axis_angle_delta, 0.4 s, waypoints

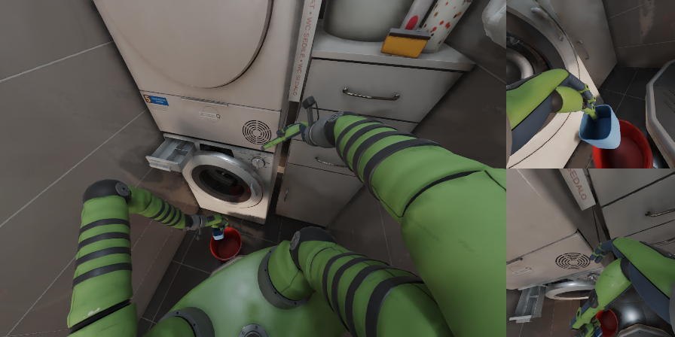R 391 -315 1030, 58 55 -60, 48 -83 -29, 118, tips 15 -28 141, 23 110 144, 6 110 144. L 440 -55 433, -12 -18 -98, -9 98 -17, 0, tips 16 -37 146, 23 -51 142, 7 -48 144. Camera 39 -38 1411, 56 -31 -77, -49 -87 0

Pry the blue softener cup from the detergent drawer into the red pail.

right position: 0.0 0.0 -0.6; rotation: -0.53 -0.67 -0.53 0.1
left position: 0.0 0.0 -0.6; thumb: 0.2 -1.7 -0.2; index: -0.2 0.9 -0.4; middle: -0.1 0.8 -0.4
